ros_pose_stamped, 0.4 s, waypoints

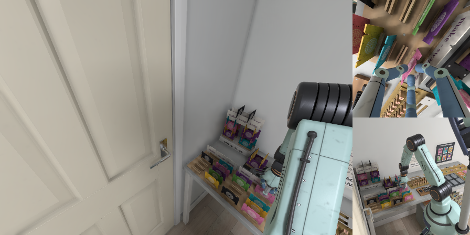R 139 -422 66, 1 -5 -100, 15 -99 5, 18, tips 0 -16 147, 16 9 146, -15 8 147. Base. Camera 47 162 744, 70 -45 -55, -54 -84 0
pose: {position: {x: 0.1394, y: -0.4218, z: 0.0660}, orientation: {x: 0.997, y: 0.077, z: 0.003, w: 0.025}}
gripper: {position: 0.0184}
thumb: {thumb_x: 0.0000, thumb_y: -0.0162, thumb_z: 0.1469}
index: {index_x: 0.0156, index_y: 0.0092, index_z: 0.1464}
middle: {middle_x: -0.0150, middle_y: 0.0084, middle_z: 0.1468}
base: {forward: 0.0000, left: 0.0000, turn_left: 0.000}

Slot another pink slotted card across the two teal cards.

pose: {position: {x: 0.1395, y: -0.4220, z: 0.0583}, orientation: {x: 0.997, y: 0.077, z: 0.004, w: 0.026}}
gripper: {position: 0.0000}
thumb: {thumb_x: 0.0000, thumb_y: -0.0062, thumb_z: 0.1469}
index: {index_x: 0.0093, index_y: 0.0050, index_z: 0.1465}
middle: {middle_x: -0.0074, middle_y: 0.0039, middle_z: 0.1469}
